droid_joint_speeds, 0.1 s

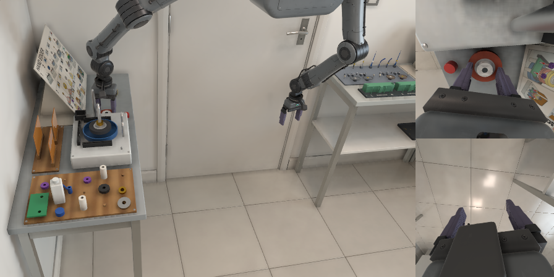R joints -22 11 -9 68 -8 -44 12, 170 -271 670, 0 0 -100, 11 -99 0, 94. L joints 5 65 -44 58 -46 -3 43, 257 635 834, 0 0 -100, 42 91 0, 52. Torso joints 636. Base. Camera -1148 839 1777, 71 -35 -61, -38 -92 8

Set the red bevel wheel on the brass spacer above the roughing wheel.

[0.00, 0.00, 0.00, 0.00, 0.00, 0.00, 0.00, 0.00, 0.01, -0.02, 0.00, -0.03, 0.00, -0.01, -0.01, 0.44, 0.000, 0.000, 0.000, 0.00]
